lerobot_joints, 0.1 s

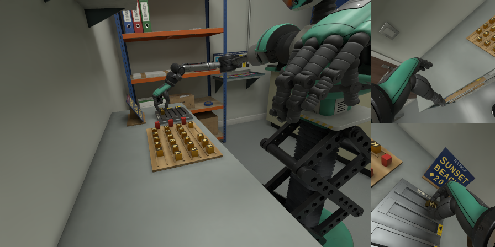R joints 63 66 -57 95 61 -58 25, 591 -352 40, 1 -1 -100, 100 6 1, 7, tips 15 31 124, 16 60 125, 7 45 62, -10 42 56, -22 41 51. L joints 79 102 -46 129 91 -75 31, 402 360 234, 0 0 -100, -100 0 0, 96, tips 15 12 123, 21 -106 124, 4 -106 125, -12 -107 122, -28 -104 102. Torso joints 235. Camera 623 563 317, -15 -91 -37, -98 19 -8
{"right_j1.pos": 63.5, "right_j2.pos": 66.3, "right_j3.pos": -56.6, "right_j4.pos": 94.6, "right_j5.pos": 61.3, "right_j6.pos": -57.7, "right_j7.pos": 24.9, "right_grip.pos": 7, "right_thumb_x.pos": 15.2, "right_thumb_y.pos": 31.0, "right_thumb_z.pos": 123.8, "right_index_x.pos": 15.5, "right_index_y.pos": 60.4, "right_index_z.pos": 125.3, "right_middle_x.pos": 6.6, "right_middle_y.pos": 44.7, "right_middle_z.pos": 62.4, "right_ring_x.pos": -9.7, "right_ring_y.pos": 42.2, "right_ring_z.pos": 56.1, "right_little_x.pos": -21.8, "right_little_y.pos": 41.3, "right_little_z.pos": 51.1, "left_j1.pos": 78.6, "left_j2.pos": 102.2, "left_j3.pos": -46.0, "left_j4.pos": 128.7, "left_j5.pos": 91.1, "left_j6.pos": -74.9, "left_j7.pos": 30.7, "left_grip.pos": 100, "left_thumb_x.pos": 15.1, "left_thumb_y.pos": 12.0, "left_thumb_z.pos": 123.1, "left_index_x.pos": 21.1, "left_index_y.pos": -105.7, "left_index_z.pos": 124.2, "left_middle_x.pos": 4.0, "left_middle_y.pos": -106.2, "left_middle_z.pos": 125.3, "left_ring_x.pos": -12.5, "left_ring_y.pos": -106.9, "left_ring_z.pos": 121.5, "left_little_x.pos": -28.1, "left_little_y.pos": -104.4, "left_little_z.pos": 102.2, "t1.pos": 235.2}

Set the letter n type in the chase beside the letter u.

{"right_j1.pos": 63.4, "right_j2.pos": 66.2, "right_j3.pos": -56.6, "right_j4.pos": 94.6, "right_j5.pos": 61.2, "right_j6.pos": -57.6, "right_j7.pos": 25.0, "right_grip.pos": 0, "right_thumb_x.pos": 15.2, "right_thumb_y.pos": 39.0, "right_thumb_z.pos": 121.7, "right_index_x.pos": 16.5, "right_index_y.pos": 52.4, "right_index_z.pos": 123.3, "right_middle_x.pos": 6.6, "right_middle_y.pos": 44.8, "right_middle_z.pos": 62.3, "right_ring_x.pos": -9.8, "right_ring_y.pos": 42.4, "right_ring_z.pos": 55.9, "right_little_x.pos": -21.5, "right_little_y.pos": 41.3, "right_little_z.pos": 51.0, "left_j1.pos": 78.6, "left_j2.pos": 102.2, "left_j3.pos": -46.0, "left_j4.pos": 128.7, "left_j5.pos": 91.1, "left_j6.pos": -74.9, "left_j7.pos": 30.7, "left_grip.pos": 100, "left_thumb_x.pos": 15.2, "left_thumb_y.pos": 12.0, "left_thumb_z.pos": 123.1, "left_index_x.pos": 21.1, "left_index_y.pos": -105.7, "left_index_z.pos": 124.2, "left_middle_x.pos": 4.0, "left_middle_y.pos": -106.2, "left_middle_z.pos": 125.3, "left_ring_x.pos": -12.5, "left_ring_y.pos": -106.9, "left_ring_z.pos": 121.5, "left_little_x.pos": -28.1, "left_little_y.pos": -104.4, "left_little_z.pos": 102.2, "t1.pos": 235.2}
